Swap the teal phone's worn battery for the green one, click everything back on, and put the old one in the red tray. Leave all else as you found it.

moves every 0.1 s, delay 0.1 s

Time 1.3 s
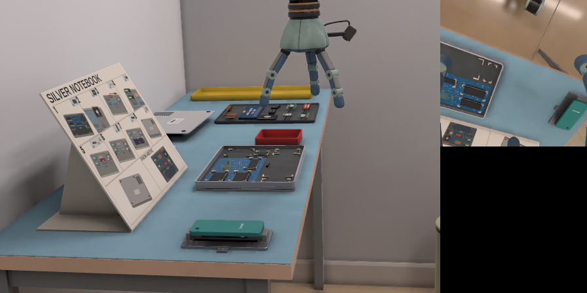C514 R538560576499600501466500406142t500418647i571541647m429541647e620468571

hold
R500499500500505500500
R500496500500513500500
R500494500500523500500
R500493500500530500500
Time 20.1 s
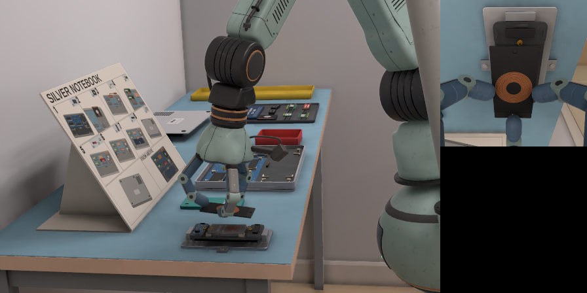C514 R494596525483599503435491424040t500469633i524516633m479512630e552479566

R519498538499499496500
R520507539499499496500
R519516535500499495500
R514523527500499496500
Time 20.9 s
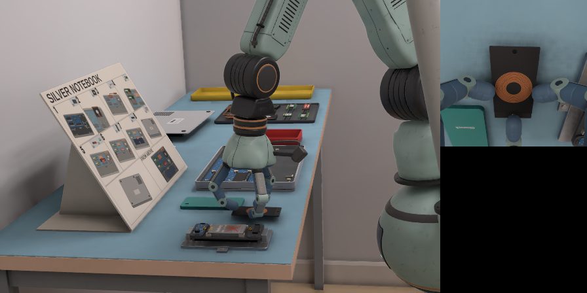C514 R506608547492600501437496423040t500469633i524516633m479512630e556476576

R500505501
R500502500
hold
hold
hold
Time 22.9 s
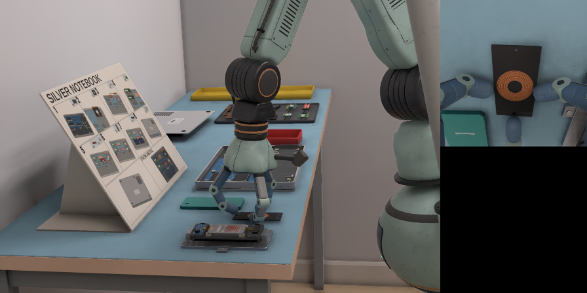C514 R507609548492600501436496423045t500467636i526518634m477514631e555476575

R499485498t500502497i500499499m498501501
R497479491500501502500t500503496i500498499m497501502
R493476482501501504500t500502497m497501502
R489480470501501507500t500500499i501499500
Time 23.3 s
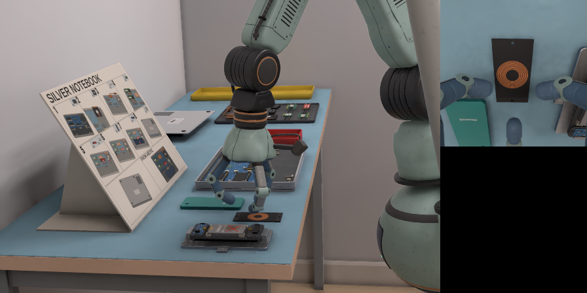C514 R506602546491600501436495423048t500467635i528518634m474516632e559474577

R485487461502501509500
R484495459502501509500m499501501
R487500466501501507500
R493501482
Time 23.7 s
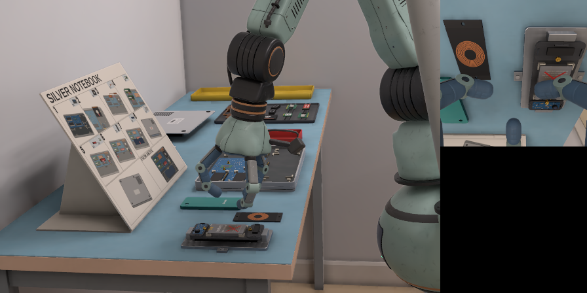C514 R500596531480598504436490424049t500467634i528517634m472516633e558475572

R498500495
hold
hold
hold
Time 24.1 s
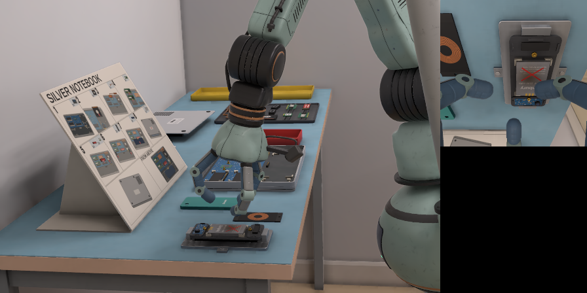C514 R498596526477597504436488424050t500467634i528517634m472517634e557476569

R500501501
Re497496497
R500501500e494492493
Re492489491
Re491489491
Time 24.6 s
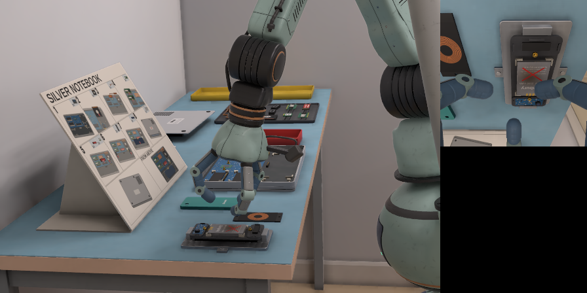C514 R498596527477597504436488424050t500467634i528517634m472517634e556474568

Re491488491
Re491489492
R500500500e492490492
Re493491494
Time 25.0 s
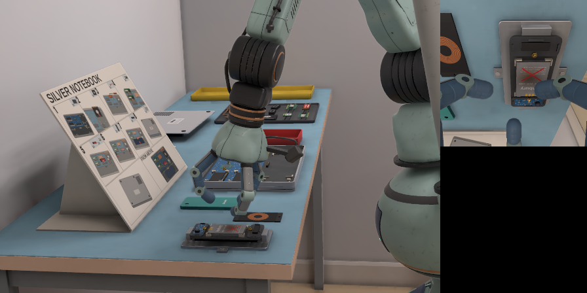C514 R498597526477597504436488424050t500467634i528517634m472517634e552470564

R500499500e495493495
Re497496498
hold
hold
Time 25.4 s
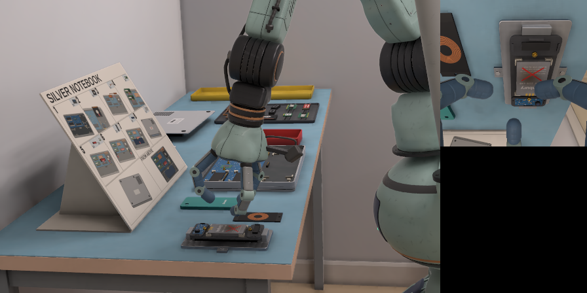C514 R498596526477597504436488424050t500467634i528517634m472517634e549467562

R496501496500500501500
R491503492
R488506489501500502500
R488509489
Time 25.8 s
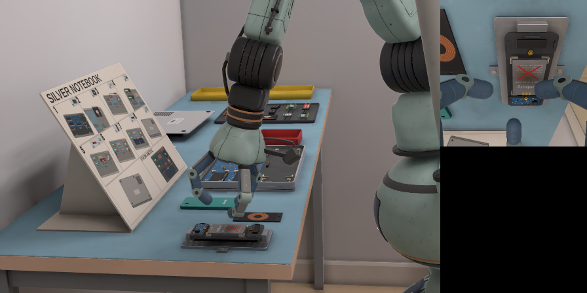C514 R496597525476597504436488424050t500467634i528517634m472517634e548468560

R493512493
R496514497500500501500
R498512499
R500510500t500506498i495497498m505497498
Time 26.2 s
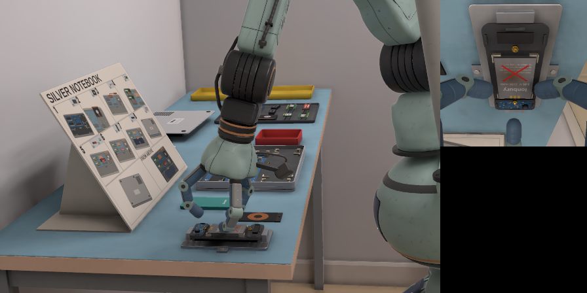C514 R493602522474597505436487424050t500467634i528517634m472517634e544472556

R500505500t500503499i498498499m502498499
R500503500t500505498i494496497m506496497
R500502500i495496498m505497497
R500502500t500505497i493495496m506496496
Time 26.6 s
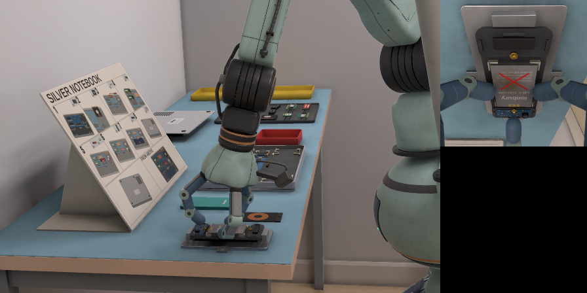C514 R493605522474596505436487424043t500470633i526516633m475515633e542473555

R500502500t500506497m505497497
Rt500507497i492494495m504498498
Rt500509497i489492495m505497499
hold
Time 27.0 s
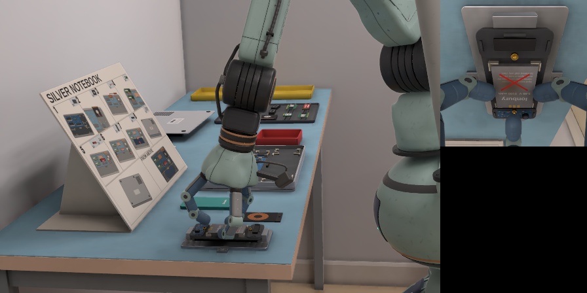C514 R493605522474596505436487424038t500470632i525516632m481511629e542473555

Rt500510496i488490494m504498499
hold
Rt500510496i487489493m503499499
Rt500511495i486488492m503499498
